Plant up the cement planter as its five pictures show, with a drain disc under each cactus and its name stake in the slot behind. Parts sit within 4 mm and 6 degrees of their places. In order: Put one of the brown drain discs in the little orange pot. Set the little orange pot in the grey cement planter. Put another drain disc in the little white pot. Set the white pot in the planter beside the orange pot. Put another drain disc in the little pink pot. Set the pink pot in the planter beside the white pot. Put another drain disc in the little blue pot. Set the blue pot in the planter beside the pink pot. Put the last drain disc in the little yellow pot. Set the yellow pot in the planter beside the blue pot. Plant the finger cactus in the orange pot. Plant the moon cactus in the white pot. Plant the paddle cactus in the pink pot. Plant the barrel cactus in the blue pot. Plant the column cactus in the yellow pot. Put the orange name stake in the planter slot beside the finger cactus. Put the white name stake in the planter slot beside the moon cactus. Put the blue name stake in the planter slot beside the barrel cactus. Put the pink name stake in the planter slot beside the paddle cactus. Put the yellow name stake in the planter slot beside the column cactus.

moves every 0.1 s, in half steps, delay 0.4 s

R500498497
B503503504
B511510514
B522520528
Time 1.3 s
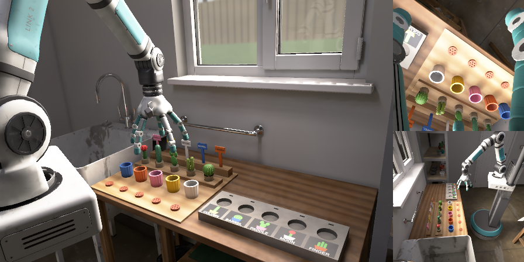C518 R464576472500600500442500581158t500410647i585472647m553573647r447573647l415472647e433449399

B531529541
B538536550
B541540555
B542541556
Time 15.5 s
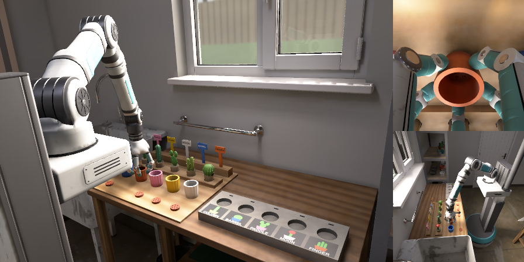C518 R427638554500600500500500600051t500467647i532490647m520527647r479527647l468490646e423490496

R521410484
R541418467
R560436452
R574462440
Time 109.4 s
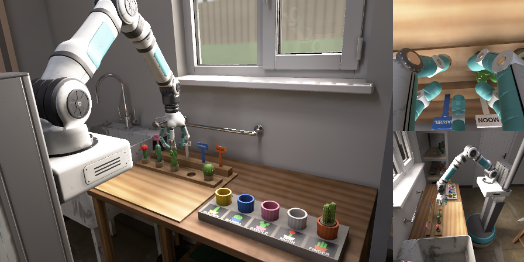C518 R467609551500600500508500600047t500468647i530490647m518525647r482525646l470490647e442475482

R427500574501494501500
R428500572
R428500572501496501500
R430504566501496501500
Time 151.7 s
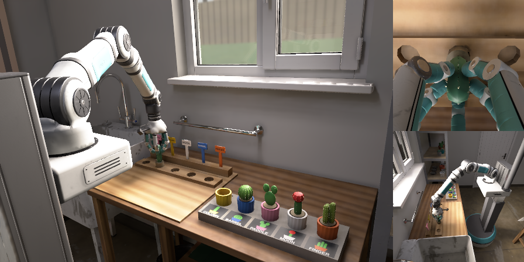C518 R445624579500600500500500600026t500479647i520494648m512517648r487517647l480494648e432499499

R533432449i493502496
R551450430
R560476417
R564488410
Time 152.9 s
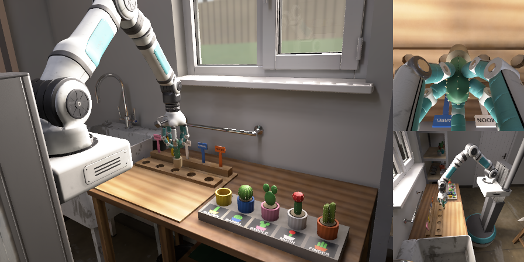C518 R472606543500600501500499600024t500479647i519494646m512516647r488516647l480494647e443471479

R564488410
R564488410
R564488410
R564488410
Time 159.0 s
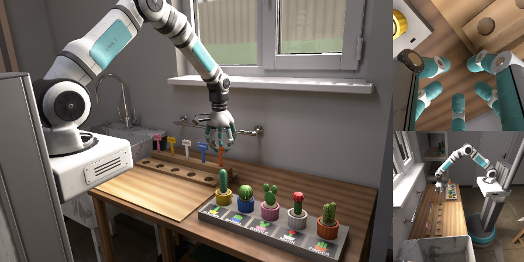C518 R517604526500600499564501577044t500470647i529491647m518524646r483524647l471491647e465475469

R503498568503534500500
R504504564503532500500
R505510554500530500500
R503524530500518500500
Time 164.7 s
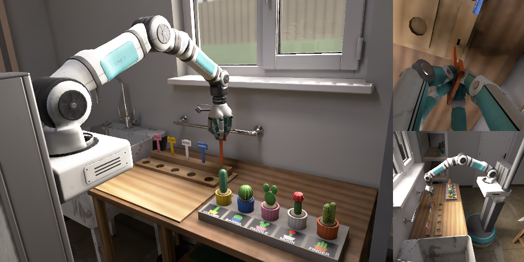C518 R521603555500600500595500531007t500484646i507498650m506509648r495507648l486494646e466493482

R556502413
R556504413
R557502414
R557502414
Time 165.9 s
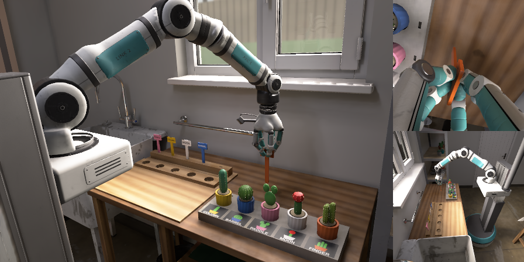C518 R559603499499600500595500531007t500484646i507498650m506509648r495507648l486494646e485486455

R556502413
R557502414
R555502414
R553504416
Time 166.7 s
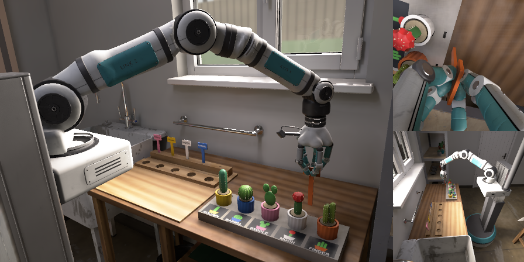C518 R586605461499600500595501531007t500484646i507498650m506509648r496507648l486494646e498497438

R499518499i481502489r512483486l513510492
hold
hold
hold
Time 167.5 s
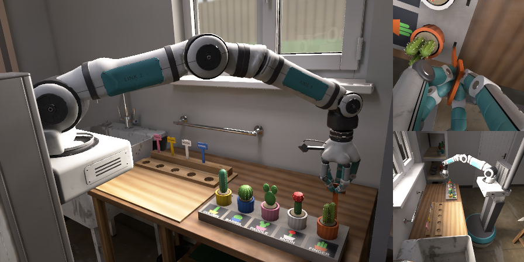C518 R596611447500600500595500531007t500484646i507498650m506509648r496507648l486494646e503510431

hold
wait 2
R496500502
R492502506t501510495r513483485
hold
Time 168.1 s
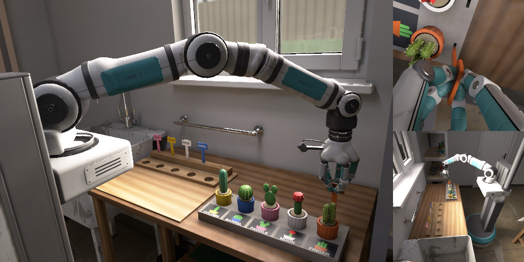C518 R596611447500600500595500531007t500484646i507498650m506509648r496507648l486494646e503509431

hold
hold
hold
hold
R496502499
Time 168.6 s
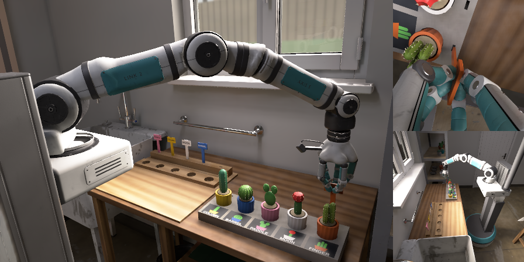C518 R595612448500600500595500531007t500484646i507498650m506509648r496507647l486494646e503508432

R493508499
R494510500
R497506500
R497502500t501510495i481501490
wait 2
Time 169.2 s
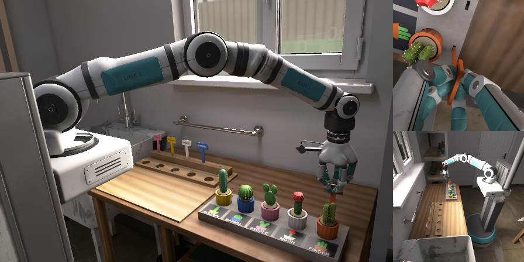C518 R595613448500600500595500531007t500484646i507498650m507508648r496506647l486494646e503509432

hold
R500510494506504500500
R501522490510506501500t501511495i481501489r512483486
R500522489t501511495
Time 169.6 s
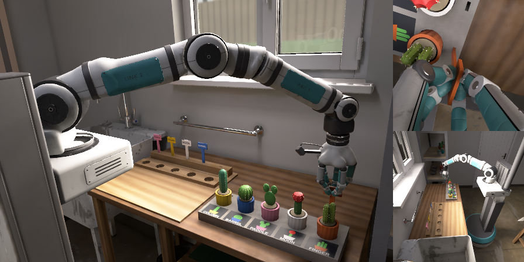C518 R595614448500600500595500531007t500484647i507497650m507508648r496506647l486494646e503509432

R498516496503502500500t501511495
Rt501511494r512482485
Rt501511494
Rt501511494
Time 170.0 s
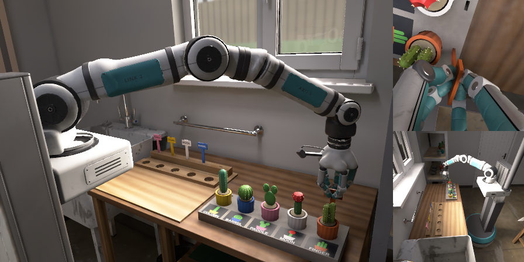C518 R595617447499600504596500529007t500484647i507497650m507508648r496506647l486494646e504512430

Rt501510494
Rt501508496i486501493m491489492r509486490l510507494
Rt500503499i495500498m497496498r503495497l503502498
Rt500500501i500500499m500501500r500501500l499500500
Rt500499500i501500498
Ri501499498m500500499r499500499
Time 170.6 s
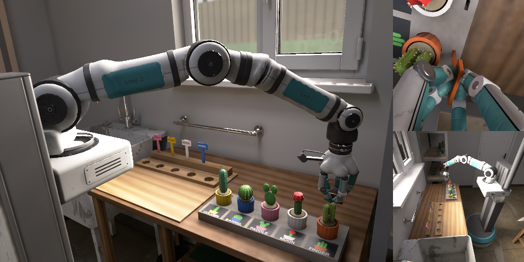C518 R595619446499600505596500528007t500484647i507497650m507508648r496506647l486494646e504513430

Rt500499499i501499498r499500499l499501500
Rt500497500i503498499m501501499r498502500l497500500
Rt500493499i508496498m503505498r494507499l493499499
Rt500490499i515494497m505508498r489513499l488498499
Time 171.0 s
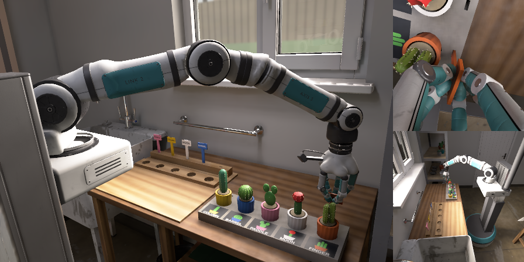C518 R595619446499600505596500528011t500482648i509498650m509511649r496508648l485493647e504513430

R499498499t500491499i516495498m505508499r489513499l489498500
Rt500497500i509497500r494508500l494499501
Rt500501500i503499501r498503501l500500501
Rt500503500r500500501l503501500
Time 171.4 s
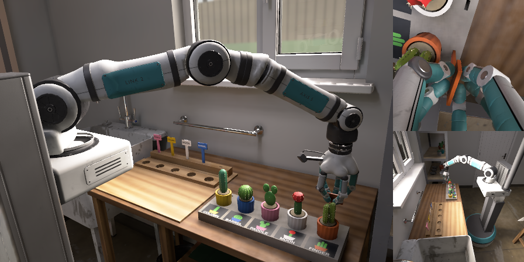C518 R595619446499600505596500528019t500477647i513495647m510513647r493511646l481493646e504513430

Rt500503500
hold
hold
hold
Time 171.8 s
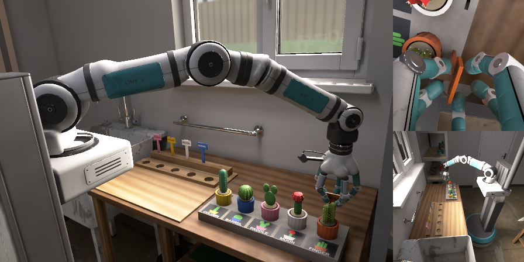C518 R595619446499600505596500528036t500473646i525492646m515520647r485521646l474491647e504514430

hold
hold
R497474500t500498500i501500500m501502500r499501500l499500500
R493452505t500495500i504499500m503504500r497503500l496499500
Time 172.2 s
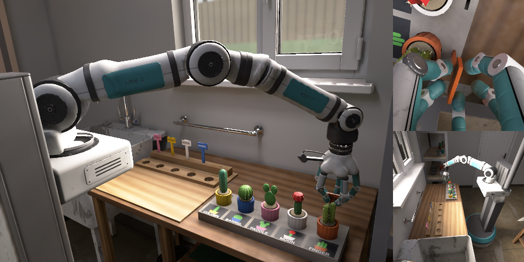C518 R595619446499600505596500528034t500475646i524492646m515520647r485521647l476492646e504514429

R476448526
R454458553
R441472570
R435488579r500501500l499500500
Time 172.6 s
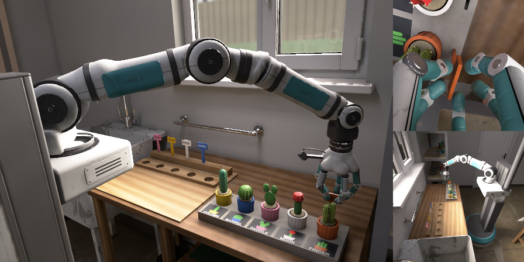C518 R595616446499600505596499528036t500474646i525492646m515521647r485521647l476492646e504512429

R434494580499498501500
R434494580
R431494581
R431494581500500500500
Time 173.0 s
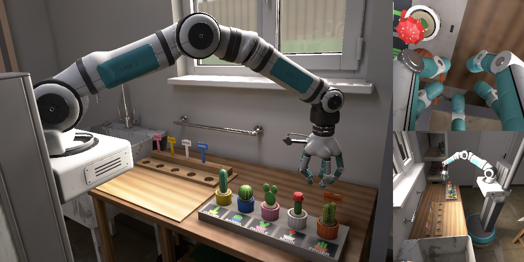C518 R585609458499600505596499528043t500470646i528491646m517524647r482524647l472491646e499498434

R434494580
R434494580
R432496579500500500500
R432494579
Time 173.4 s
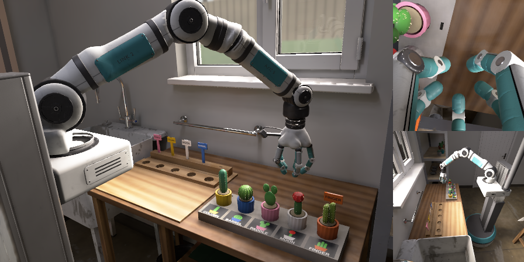C518 R570608477499600504596500529044t500470646i528491646m518524647r482524647l472491646e492489443

R434494580500498500500
R434494580
R432496579499500501500
R435494579
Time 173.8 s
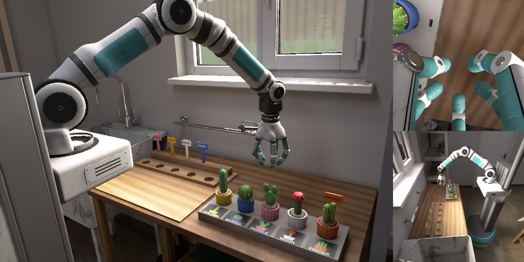C518 R556607494499600503596500529044t500470646i528491646m518524647r482524647l472491646e485484452

R435494579500500500500
R434496580
R434496580500498500500
R435494579
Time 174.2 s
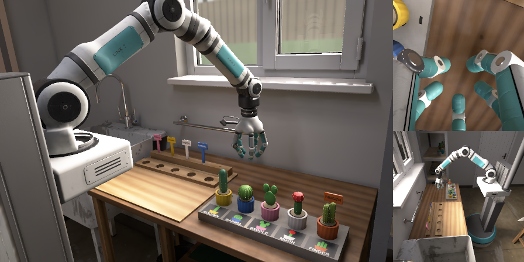C518 R541607512499600502596500529044t500470646i528491646m518524647r482524647l472491646e478481461

R435494579
R434496578500500500500
R435496579
R435494579
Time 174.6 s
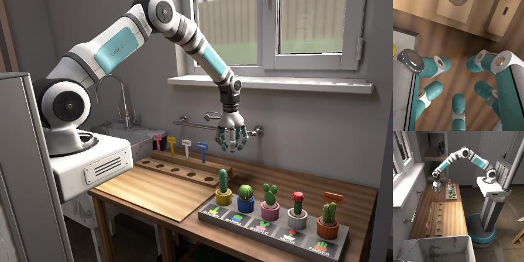C518 R526606530500600502595500530044t500470646i528491646m518524647r482524647l472491646e471482469

R435494579
R435494576500500500500
R437494578
R435496579500498500500
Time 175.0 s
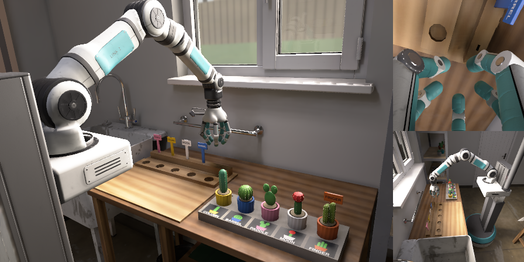C518 R511605548500600501595500530044t500470646i528491646m518524647r482524647l472491646e463484478

R435496579
R437496578
R441500573
R447508563500500500500
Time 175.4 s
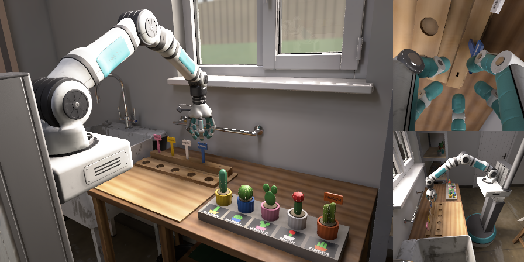C518 R497604566500600501595500530044t500470646i528491646m518524647r482524647l472491646e456490486

R469520537
R491530510
R501520496
hold
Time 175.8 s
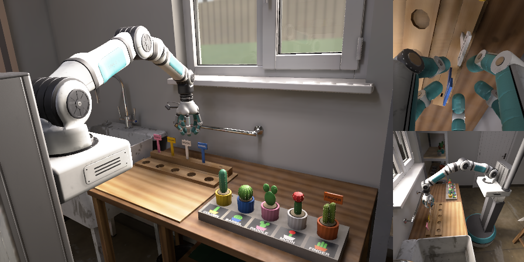C518 R483605583500600500595500531044t500470646i528491646m518524647r482524647l472491646e449500494

R500498497
hold
R500502497
R501516496
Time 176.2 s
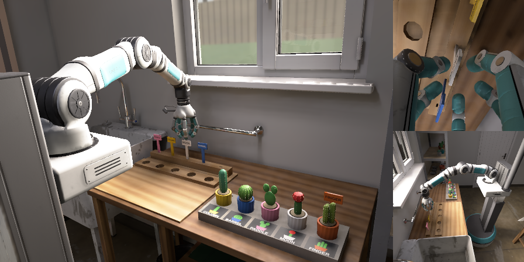C518 R480610587500600500595500531044t500470646i528491646m518524647r482524647l472491646e447508498

R501534496
R500540497
R498532496
R498516496
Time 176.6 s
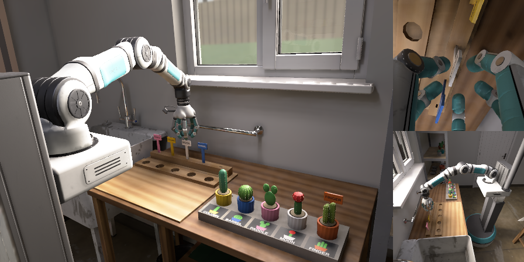C518 R480611587500600500595500531044t500470646i528491646m518524647r482524647l472491646e447508498

hold
hold
hold
hold
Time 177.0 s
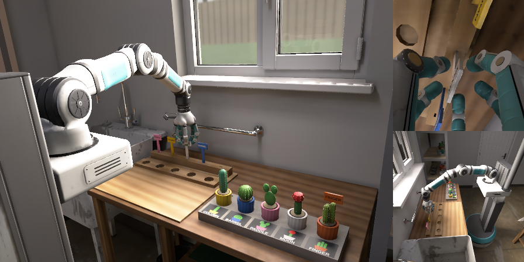C518 R480618587500600500595500531044t500470646i528491646m518524647r482524647l472491646e448513499

R501498496
R503498494
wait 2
R501498496
hold
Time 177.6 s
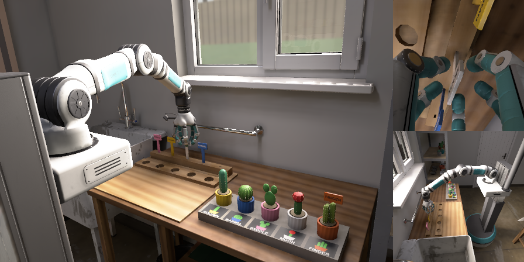C518 R480619586500600500595500531044t500470646i528491646m518524647r482524647l472491646e448513499

Rt500501500i499500500m499499500r501498500l501500500
Rt500504500i496501500m497496500r503496500l504501500
Rr503496500
Rt500504500i496502500m497496500r503495500l504501500
Rt500504500i495502500m497495500r503495500l505501500
Rt500504500m497495500r503495500l505502500
Rt500504500i495501500m496495500r504495500l505502500
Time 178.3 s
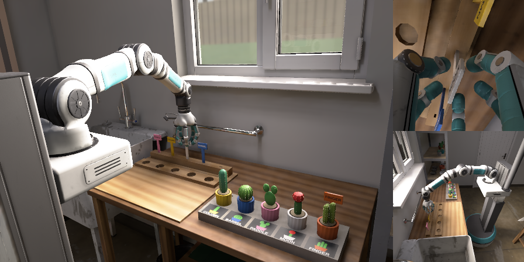C518 R480619586500600500595500531041t500471646i527491646m517523647r483523647l473491646e448513499

Rt500504500i495502500m496495499r504495499l505502500
Rt500504500i495502500m496495499r504495499l505502500
Rt500504500i495502500m496495500r504495500l505502500
Rt500505500i495502500m497496500r503496500l505502500
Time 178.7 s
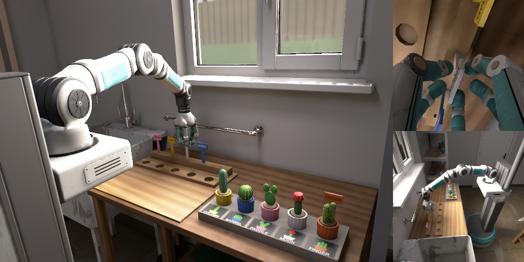C518 R480619586500600500595500531029t500477646i522493647m513518647r487518647l478493647e448513499

Rt500505500i495501500m497496500r503496500l500500499
Rt500503500i494501499m497495499r503494499
Rt500499500i493501499m497496500r503494499l499500499
Ri493501499m496495500r504493500
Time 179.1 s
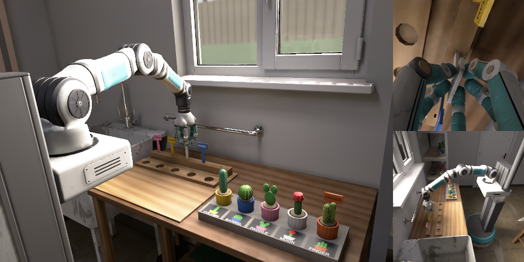C518 R480619586500600500595500531017t500481646i517495647m509512647r491513647l483494647e448513499

Ri493502499m495494502r505493501
Ri491503500
Rt500503499i490503500m495494498r506493498l502501499
Rt500507496i489503492m492490490r508489490l508503496
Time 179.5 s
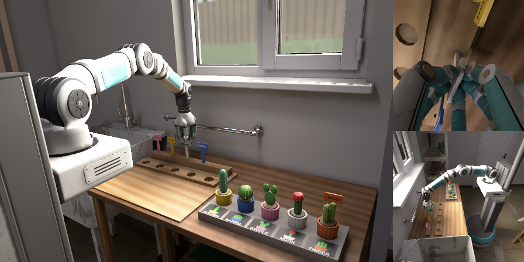C518 R480619586500600500595500531010t500484647i514496648m507508647r493510648l483494647e448513499

Rt500511494i484506486m489485486r512484486l513506493
R500496497t500513493i482507484m488484484r514483484l515507491
R500480497m489485486l513507492
R500460497i483506488m489485488r513484487
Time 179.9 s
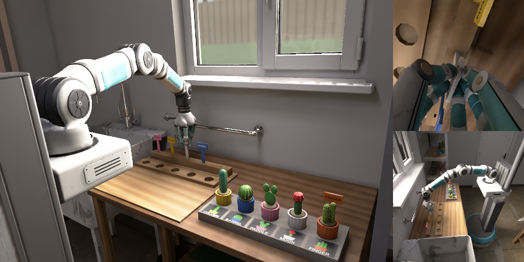C518 R480619586500600500595500531009t500482647i511496651m505507651r493508652l483493647e448513499

R503436494
R507418490
R523430467
R543454439
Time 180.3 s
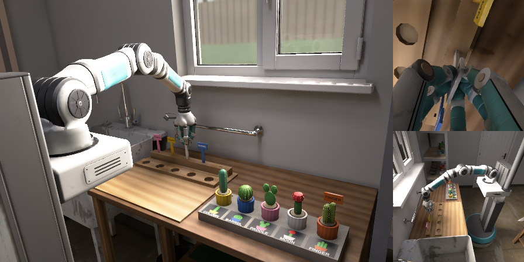C518 R480617586500600500595500531005t500484646i510496648m505505648r494507649l485494645e448512498

R558478423
R563494417
R563502414
R560502414
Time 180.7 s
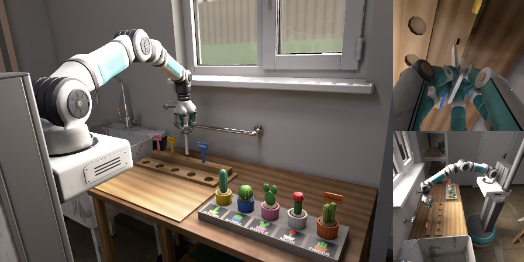C518 R482603583501600500595499531005t500485646i510496648m505506648r494507649l486494645e448500495

R560502414
R562502415
R565500415
R563502414
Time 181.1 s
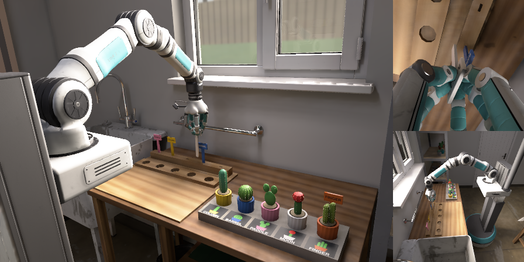C518 R496601566500600500595500531005t500485646i510496648m505506648r494507649l486494645e454488486

R562502415
R562502415
R562502415
R562502415
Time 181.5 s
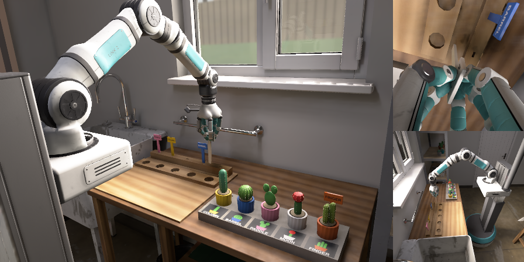C518 R510602548500600500595500531005t500485646i510496648m505506648r494507649l486494645e461482478

R562502415
R562500415
R562502415
R562502415
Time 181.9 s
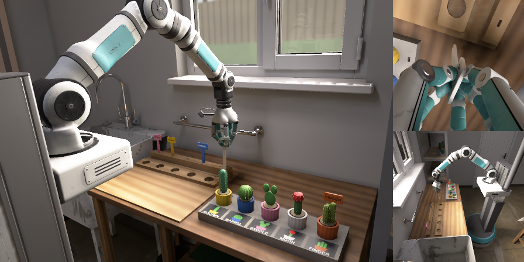C518 R524603529500600500595500531005t500485646i510496648m505506648r494507649l486494645e468479470

R562502415
R562502415
R560502417
R560502417
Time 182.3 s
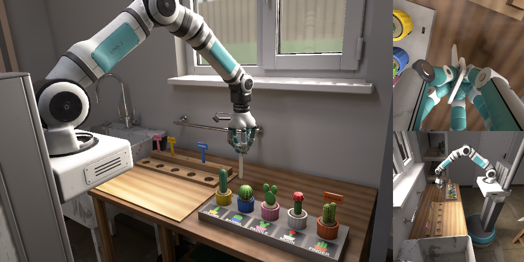C518 R538604511500600500595500531005t500485646i510496648m505506648r494507649l486494645e475478461

R562502415
R562504415
R560502417
R558502417
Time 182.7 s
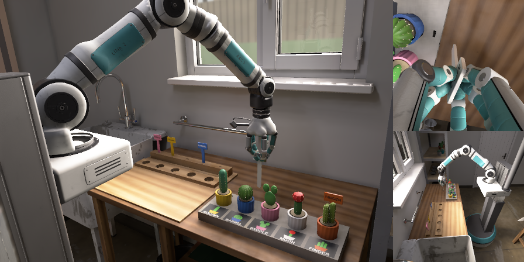C518 R553604493500600500595500531005t500485646i510496648m505506648r494507649l486494645e482480453

R556504421
R552508429
R535518453
R512528481
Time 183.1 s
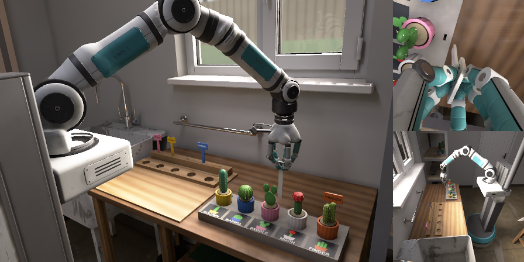C518 R567606475500600500595500531005t500485646i510496648m505506648r494507649l486494645e489484444

R498522496l511506494
hold
hold
R497496500500500500500
